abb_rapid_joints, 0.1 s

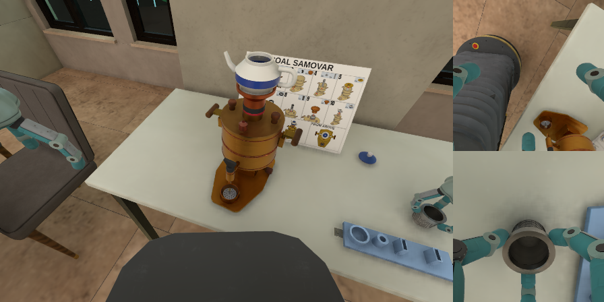R joints 102 91 -116 99 -119 90 36, 339 -571 48, 0 0 -100, -58 81 0, 51, tips 0 -33 146, 29 17 146, -30 17 146. L joints 125 67 -91 129 -108 133 52, 314 311 309, 0 0 -100, 81 58 0, 118, tips 0 67 147, 58 -34 147, -58 -33 147. Torso joints 257. Base. Camera 103 -2 571, 67 -1 -74, -2 -100 0
T_ROB_R: MoveAbsJ [102.3,90.6,-116.4,99.1,-119.1,90.5,36.5], vmax, fine, tool0;
T_ROB_R: g_MoveTo 51.5;
T_ROB_R: Set_thumb [0.0,-33.1,146.2];
T_ROB_R: Set_index [29.1,17.2,146.1];
T_ROB_R: Set_middle [-29.8,16.9,146.0];
T_ROB_L: MoveAbsJ [125.2,67.3,-91.2,128.6,-108.0,132.8,52.3], vmax, fine, tool0;
T_ROB_L: g_MoveTo 117.9;
T_ROB_L: Set_thumb [0.0,66.7,146.8];
T_ROB_L: Set_index [58.1,-33.6,146.8];
T_ROB_L: Set_middle [-58.1,-33.5,146.9];
Set_torso [256.6];
Set_base [0.0,0.0,0.0];

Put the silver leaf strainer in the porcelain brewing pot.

T_ROB_R: MoveAbsJ [102.5,90.8,-116.1,99.3,-119.3,91.1,36.3], vmax, fine, tool0;
T_ROB_R: g_MoveTo 36.5;
T_ROB_R: Set_thumb [0.0,-19.7,142.0];
T_ROB_R: Set_index [12.4,7.0,139.9];
T_ROB_R: Set_middle [-12.8,7.6,139.6];
T_ROB_L: g_MoveTo 118.9;
T_ROB_L: Set_thumb [0.0,67.3,146.7];
T_ROB_L: Set_index [57.6,-33.3,146.7];
T_ROB_L: Set_middle [-57.7,-33.4,146.8];
Set_base [0.0,-0.1,0.0];
